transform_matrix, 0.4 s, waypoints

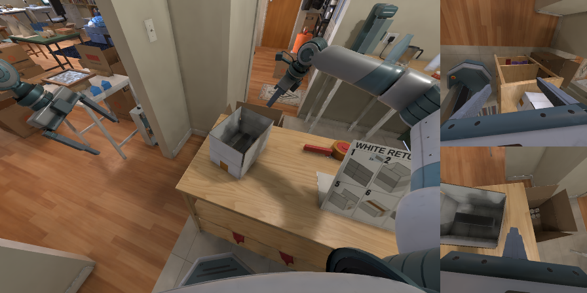R 728 -332 236, 31 20 -93, 68 -73 7, 0. L 587 345 259, 12 -41 -90, 93 -27 24, 128. Base. Head -8 48. Camera 133 -11 643, 66 -9 -75, -14 -99 0
right matrix: 0.665 0.678 0.314 0.728 0.650 -0.732 0.204 -0.332 0.368 0.069 -0.927 0.236; gripper: 0.000
left matrix: 0.343 0.932 0.118 0.587 0.870 -0.268 -0.413 0.345 -0.354 0.244 -0.903 0.259; gripper: 0.128
base: 0.000 0.000 0.000
head: -0.141 0.839

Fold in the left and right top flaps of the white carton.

right matrix: 0.620 0.727 0.297 0.750 0.695 -0.684 0.224 -0.277 0.365 0.067 -0.928 0.237
left matrix: 0.343 0.932 0.119 0.587 0.870 -0.267 -0.415 0.345 -0.355 0.245 -0.902 0.258
base: 0.000 -0.001 -0.057
head: -0.138 0.838
